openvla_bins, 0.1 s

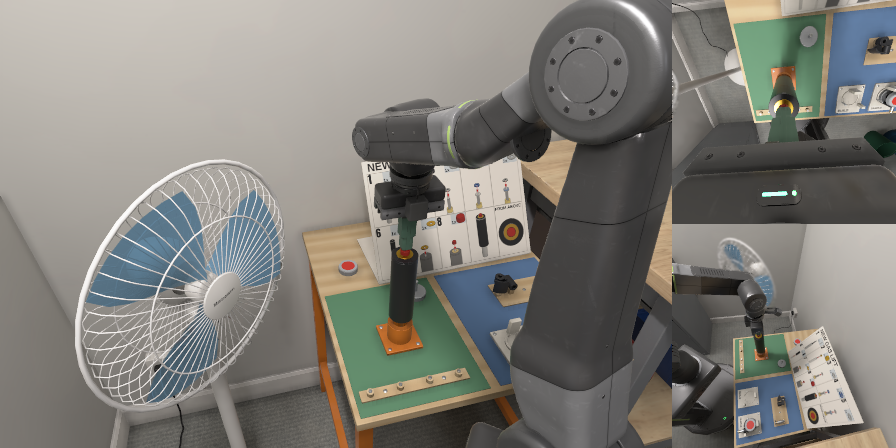R 127 32 815, 3 81 58, 97 -16 17, 0. Base. Camera 765, -3 -81 -58

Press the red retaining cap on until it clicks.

128 125 126 128 128 128 0 128 128 128
